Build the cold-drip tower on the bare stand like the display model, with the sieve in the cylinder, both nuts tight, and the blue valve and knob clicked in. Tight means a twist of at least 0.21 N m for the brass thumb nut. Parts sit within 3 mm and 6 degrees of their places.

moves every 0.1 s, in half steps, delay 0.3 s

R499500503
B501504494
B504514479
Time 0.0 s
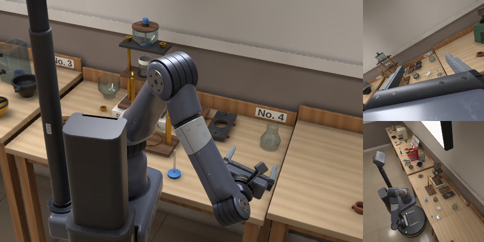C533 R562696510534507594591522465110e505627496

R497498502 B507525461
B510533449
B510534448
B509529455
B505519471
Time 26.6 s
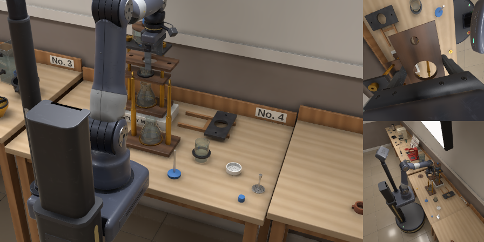C533 R487694643501600499466500406089e462613565

hold
R504500499
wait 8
R500514500
R500530500
R500548500
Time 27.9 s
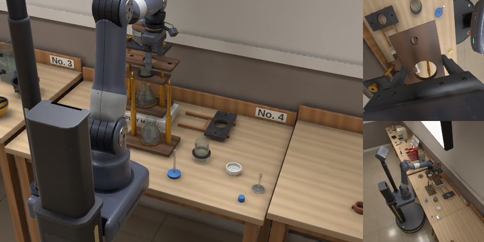C533 R487694643501600499465500406089e463613565

R501558499
R501556499
R501548499
R501540499
R501534499
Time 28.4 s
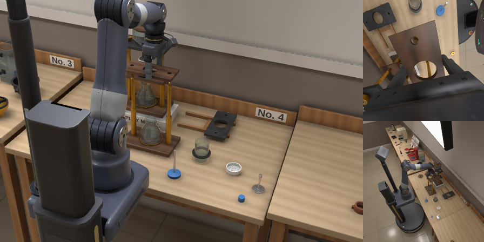C533 R487706643500600499466499406089e464614568

R500524497
R500512497
hold
hold
hold
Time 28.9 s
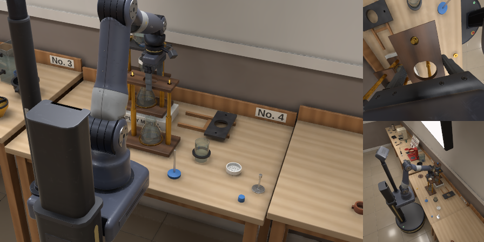C533 R488715643501600499466499406089e465615572

R500512500
R500530500
R500550497
R500564497
R501570499
R500570500
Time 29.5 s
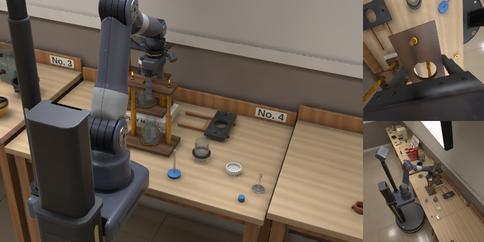C533 R488720643500600499466499406089e465616574

R499568499
R500566497
R500558497
R500546497
R500524500
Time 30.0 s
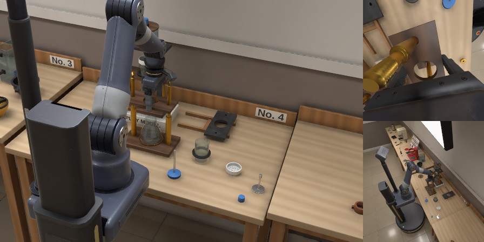C533 R487739643500600499466499406089e469621584

R500510500
hold
R500500497
hold
hold
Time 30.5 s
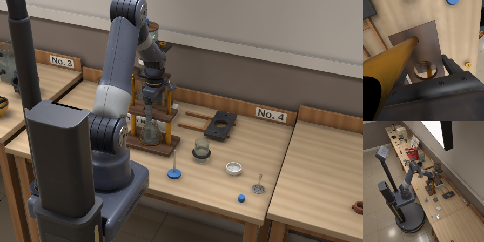C533 R487748643501600499466500406089e471625591

R500500497501502501513
hold
hold
hold
R500490500
R500476500
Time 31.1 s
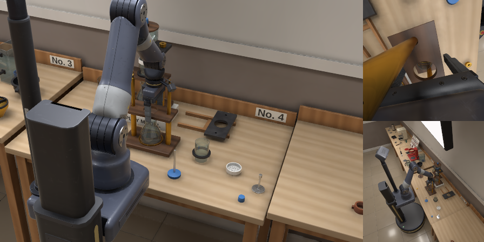C533 R487748643500600500465500406102e471624590

R501454499
R501428499500498500500
R513410491
R530406477501496499500
R558418459503492494500
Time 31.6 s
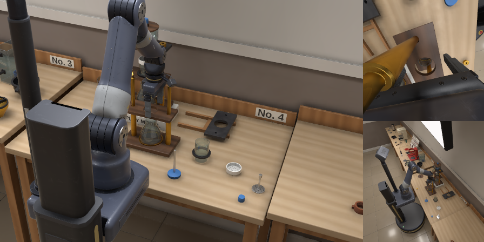C533 R488741643500600500465500406102e470622587

R584438443505486490500
R601466433503484489460
R609488426503484489460
R610506427502486487460
R609516426499486484460
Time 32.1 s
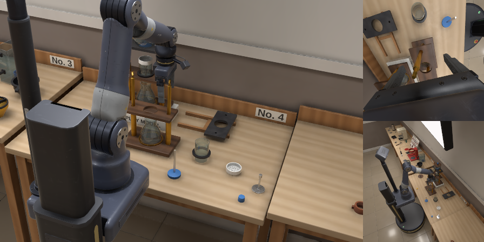C533 R502720633505600503473504404101e468615570

R609524426496484484460
R607532427493482484466
R606540428492482486500
R604544430492482486500
R604550430491488487500
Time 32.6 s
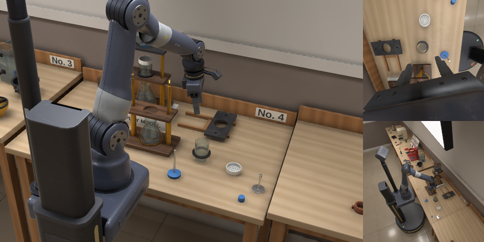C533 R531723613516599504488506401057e473614563

R601554433492498491500
R598560432495510494500
R596564435499518496500
R590568438500520497500
R584570443499520499500
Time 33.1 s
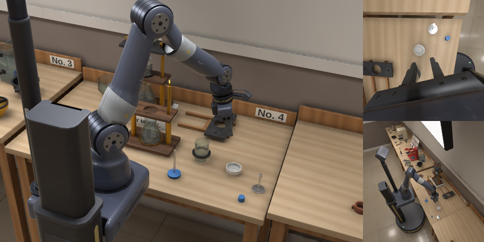C533 R559736595525597499497500400036e489619564

R567562457499516499500
R546550470500510500500
R525534482501506499500
R512518492
R503508497
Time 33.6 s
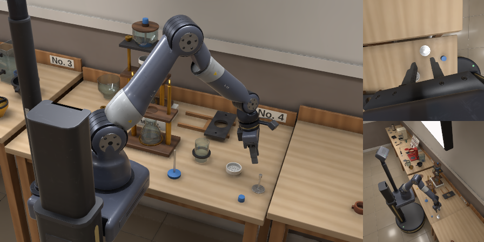C533 R580753580525597495481499402036e511631564

hold
hold
hold
hold
hold
R497500503
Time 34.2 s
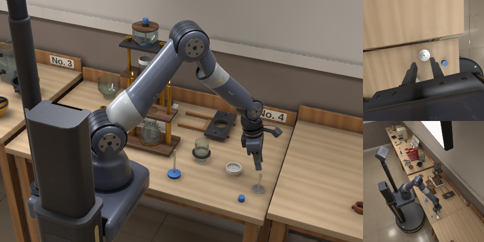C533 R582756579525597495479500402036e515635564

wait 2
R499498499
hold
R499500499
R501510499
R504520499497500500500
R510536499
R514546498500500500500
R513542496
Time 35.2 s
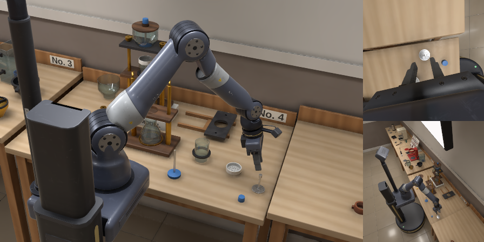C533 R582757579525597495479500402036e516636564

R507530496
R503516497
R500506500
hold
hold
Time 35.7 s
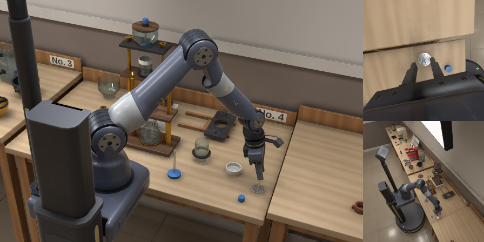C533 R585768578525597494480499402036e522643566

hold
R499500499500500500472
hold
hold
hold
hold
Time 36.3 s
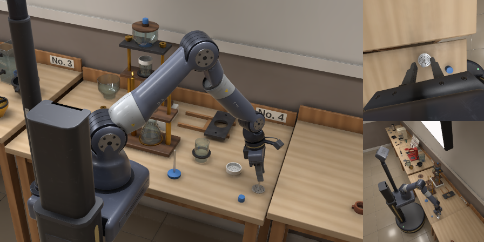C533 R585769578525597494480499402032e523644566

hold
R499490499
R499476499500500500496
R490458507500498500504
R472440520500494500500
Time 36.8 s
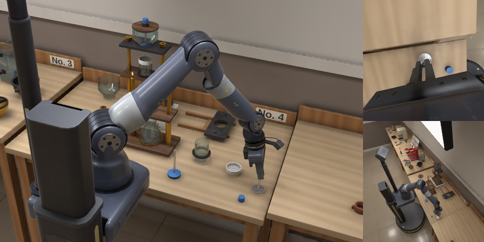C533 R585769578525597494480499402011e523644566

R452426534500490500500
R432418544500488500500
R420418553500486500500
R413422557500484500500
R412432561501484501500
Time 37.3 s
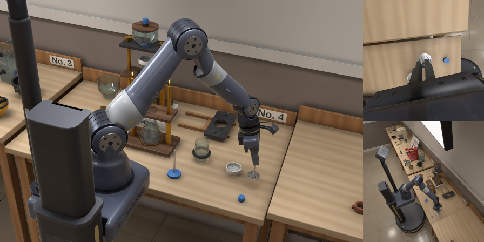C533 R578754583526597495485499401011e514635566

R407440565501482501500
R403454569501478501500
R400468575500474500500
R404492576499472501500
R413518574500472503500
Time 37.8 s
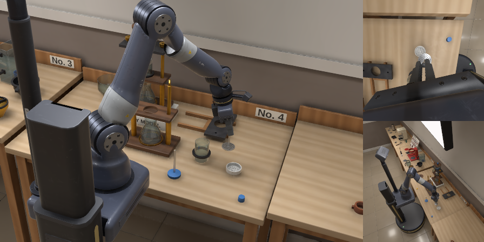C533 R554735600526596499500499400011e491620566

R433534563501476501500
R459540541501486501500
R482534522501492501500
R497520508
R499508501
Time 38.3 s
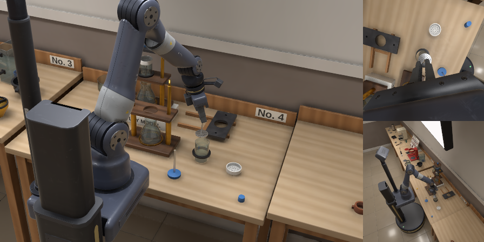C533 R532737618526597505523499403011e480618571

hold
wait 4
R501498499
hold
hold
hold
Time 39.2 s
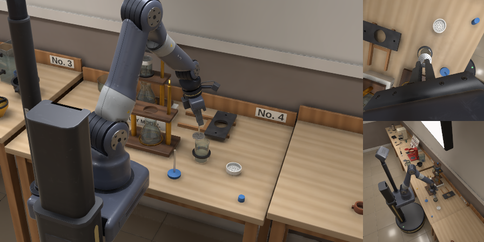C533 R531741620525597506525499403011e482620575

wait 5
R511504500
R521510502
R518526502
R511542500501500499500
R506548500
R500548500
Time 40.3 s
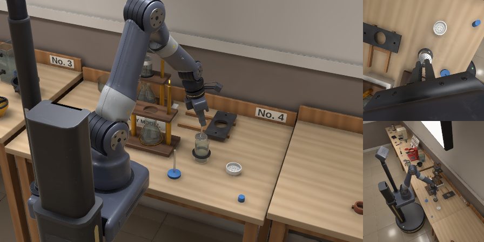C533 R534743620525597506526499403011e483621576

R499548499
R499548499
R499548499
R499546499
R500540500
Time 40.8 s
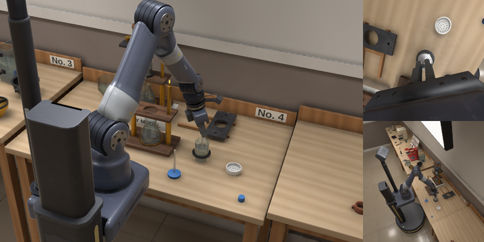C533 R535756620525597506526500403011e490626583

R501532499
R500520497
R499508499
hold
hold
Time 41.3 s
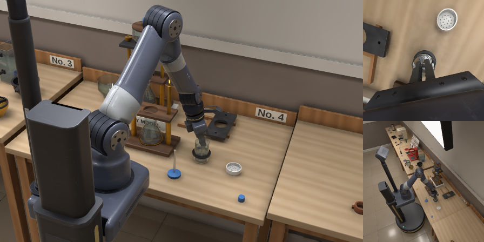C533 R535767620525597507526500403011e496633589

hold
R501500499500500500510
hold
R499500499
hold
R499492499
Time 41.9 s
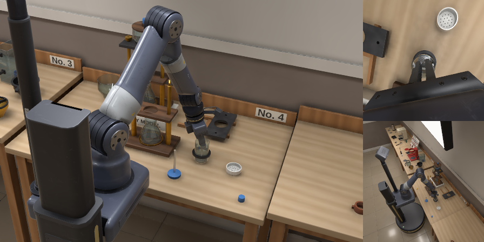C533 R535768620525597506526500403017e497634590

R500482500
R499466499502500496500
R499448499502498490500
R496444498503498483500
R489454497505498476500
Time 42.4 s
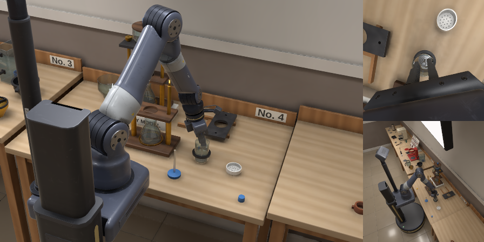C533 R535765621526596506526500403021e496633589

R483468497506496475540
R482482495508496479540
R483494491505496482540
R483502491503498483540
R486510494505498485540
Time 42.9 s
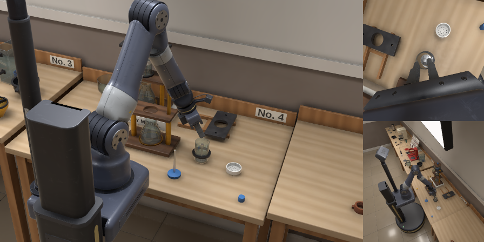C533 R532754620542590512528499404026e486625584

R492518497506498489500
R494516500504498493500
R497510500
R500506500
R501502499
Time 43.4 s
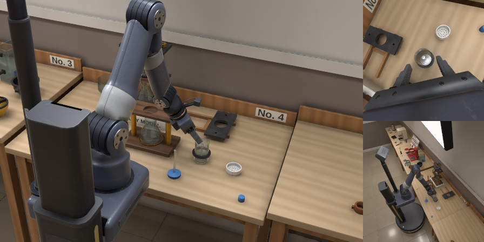C533 R529756618553583516530499405071e484626587

hold
hold
R507510502
R515522505499502501500
R522534506
R525540506
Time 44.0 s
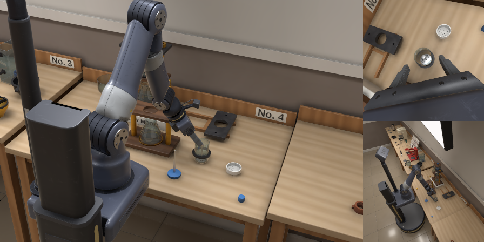C533 R528757619554583517531499405079e484627589

R525538506
R521530505
R514518503
R507508502
R501502499
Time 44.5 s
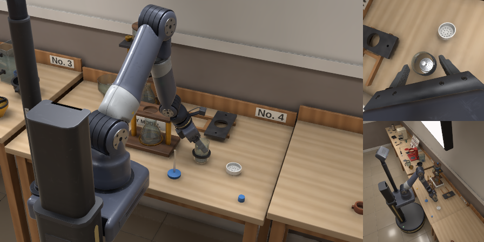C533 R535767621553583516530499405079e492635595

hold
hold
hold
R500498500500500500472
hold
hold
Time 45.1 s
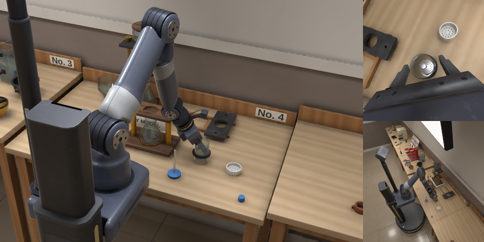C533 R536769621553583516530499405079e494637597

hold
hold
hold
R499492499500500500493
R499476499
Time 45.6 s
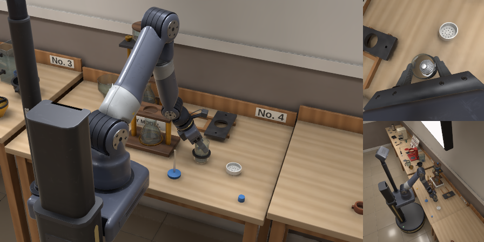C533 R536769621553583516530499405056e494637597

R489450494501498499504
R474424486501494499500
R451406477500488500500
R430404472500480500500
R412410473501472501500
R403416476500468500500
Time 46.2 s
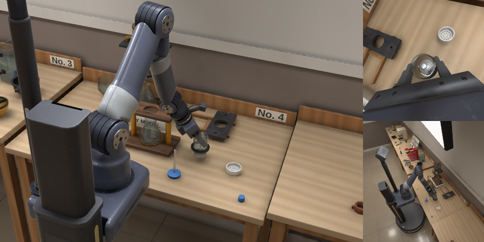C533 R533759620553583517532499405055e488629590

R399422485500464500500
R395428497499458501500
R395438514499452501500
R390444532501446501500
R398456555501446501500
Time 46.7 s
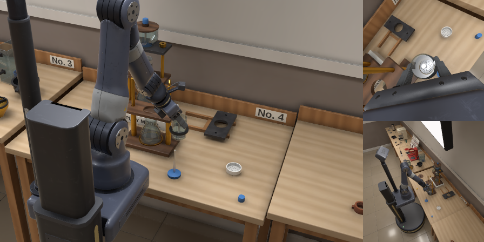C533 R510735614547583530555499416055e464612560

R413472579500452503500
R439490584499464501500
R468502568500480500500
R490506545501492501500
R501504524
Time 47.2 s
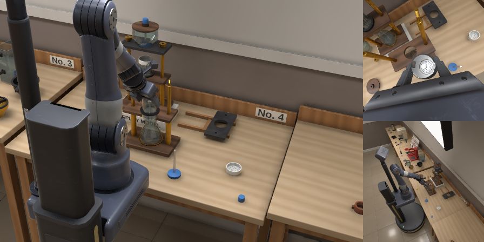C533 R484722624529583548586499449055e455611541

R501502510
R501500501
hold
hold
hold
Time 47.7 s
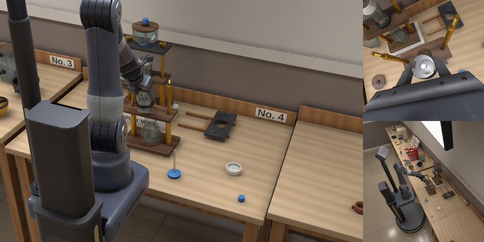C533 R479723635524583550590500457055e457611550

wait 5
R505500511501498499500
R513500526
R521504540
R524510546
R517522536
R511530520
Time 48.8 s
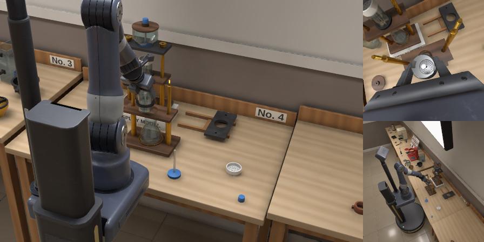C533 R481723638524583551591500458055e457611553

R504532507
R501532501
R500532497
R500528497
R500518497
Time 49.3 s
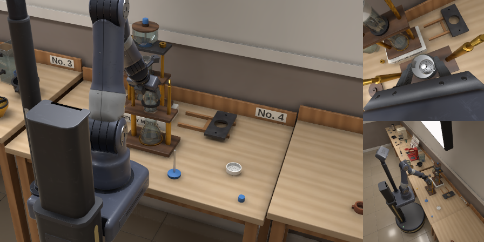C533 R485729646524583551591500458055e460613566

R500508497
R501502499
hold
hold
R501502499500500500513
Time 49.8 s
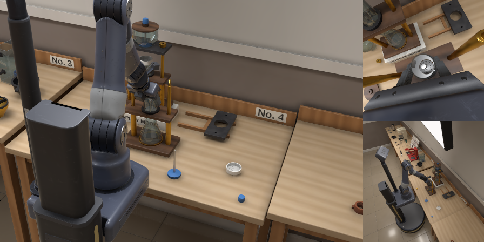C533 R484736646524583551591500458055e462615572

hold
R500500500
hold
R500492497
R497484491
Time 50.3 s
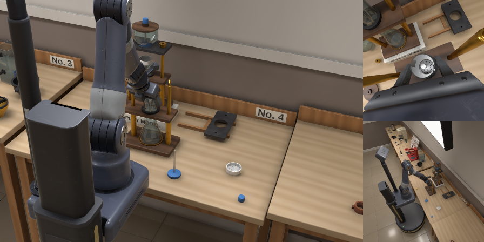C533 R484736646524583551591499458068e462615573

R494470481
R488456470
R497450459500504500500
R520452448500512500500
R552464438499524501500
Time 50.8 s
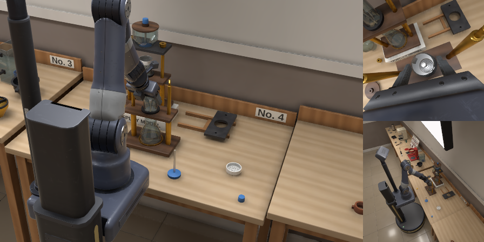C533 R484733644524583551591499458068e461614568

R580476430499536501500
R599496427500546500512
R608516429499552499500
R608532437499552499500
R609546444500552497500
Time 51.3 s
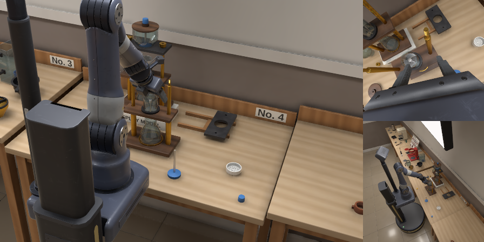C533 R493722630532583546582500443068e457611549

R606558450500548497500
R602566457500546497500
R597574464500542497500
R593580471501538499500
R591586475501536499500
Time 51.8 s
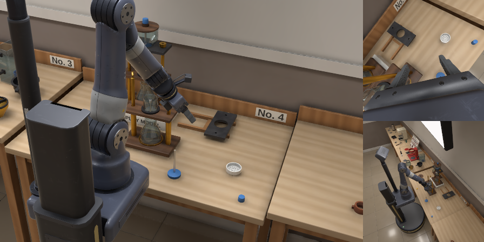C533 R521731613550583527549499413080e466612559

R588590477500532497500
R580588483500526497500
R570586487500520497500
R554572493501514499500
R537554496501508499500
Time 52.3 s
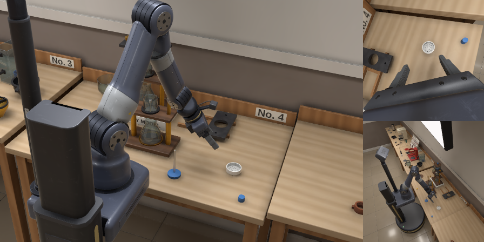C533 R546753605557582509516499401080e491625579

R521532496500504500500
R510516499
R503506500
R500502500
hold
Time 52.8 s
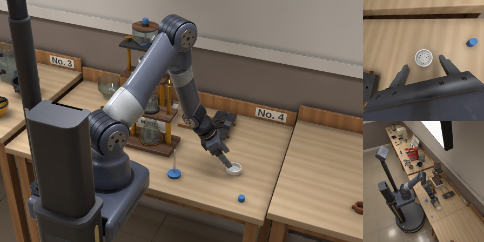C533 R559770603558582502504499400080e507640588

hold
hold
R504508499
R513520499
R521532499
R525536501
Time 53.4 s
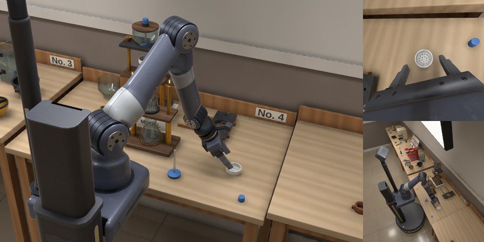C533 R559771603558582502504499400080e508641588

R523534501
R518524499
R510514499
R504506499
hold
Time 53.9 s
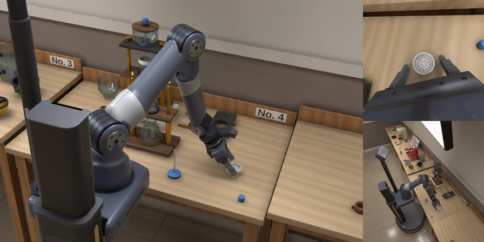C533 R564779603558582502504499400080e514649590

hold
hold
R500498500500500500474
hold
hold
hold
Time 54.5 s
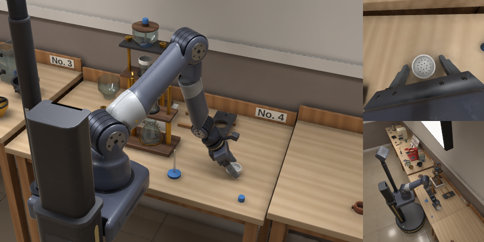C533 R566781603558582502504499400080e516651590

hold
R499500499501500499495
hold
hold
R499492499
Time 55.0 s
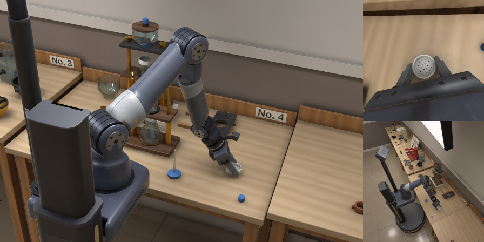C533 R566781603558582502504499400057e516651590

R499480499
R489462500
R472446499500498500500
R448432500500494500500
R426420500500490500500
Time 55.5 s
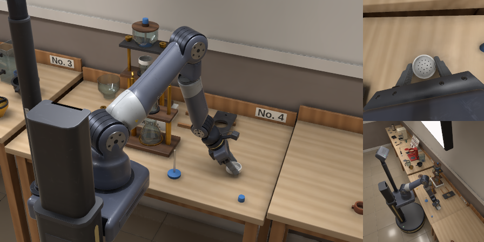C533 R566779603558581502504500400057e515649589

R414416504500486500500
R408416507499484501500
R405420510499482501500
R402424512500480500500
R400424517500476500500
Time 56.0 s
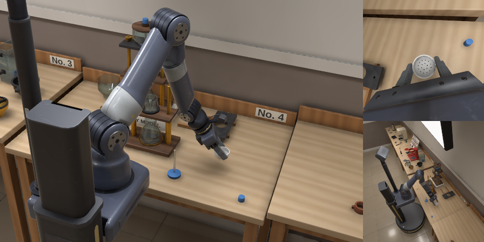C533 R551760604558581506511500401057e499632584

R399428521500474500500
R396432523500470500500
R394434528500466503500
R394438533500464503500
R394442539500462500500
